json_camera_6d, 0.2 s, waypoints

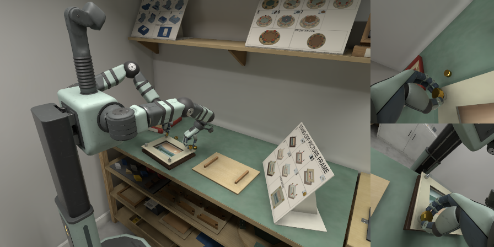R 29 127 1318, 1 90 44, -97 11 -20, 19, tips 12 23 104, 21 54 105, 5 54 105, -8 35 48. L -118 59 1457, 0 90 44, -28 42 -86, 19, tips 12 -23 104, 21 -54 105, 4 -55 105, -9 -35 48. Base. Camera 1617, -1 -90 -43
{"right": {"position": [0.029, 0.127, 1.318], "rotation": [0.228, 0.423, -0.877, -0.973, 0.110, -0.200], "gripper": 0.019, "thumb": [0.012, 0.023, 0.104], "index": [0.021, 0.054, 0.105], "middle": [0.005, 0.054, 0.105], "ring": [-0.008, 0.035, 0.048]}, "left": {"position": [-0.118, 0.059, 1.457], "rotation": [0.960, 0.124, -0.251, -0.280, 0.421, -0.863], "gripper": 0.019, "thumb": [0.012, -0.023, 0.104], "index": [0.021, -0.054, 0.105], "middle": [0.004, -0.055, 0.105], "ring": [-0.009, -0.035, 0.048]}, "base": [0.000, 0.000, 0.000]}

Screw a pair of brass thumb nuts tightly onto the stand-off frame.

{"right": {"position": [0.029, 0.127, 1.317], "rotation": [-0.231, 0.427, -0.874, -0.973, -0.092, 0.211], "gripper": 0.003, "thumb": [0.014, 0.037, 0.100], "index": [0.019, 0.047, 0.103], "middle": [0.005, 0.047, 0.102], "ring": [-0.008, 0.035, 0.048]}, "left": {"position": [-0.117, 0.059, 1.458], "rotation": [0.734, 0.298, -0.609, -0.679, 0.324, -0.659], "gripper": 0.004, "thumb": [0.014, -0.040, 0.099], "index": [0.019, -0.046, 0.102], "middle": [0.004, -0.048, 0.102], "ring": [-0.009, -0.035, 0.048]}, "base": [0.000, 0.000, 0.000]}
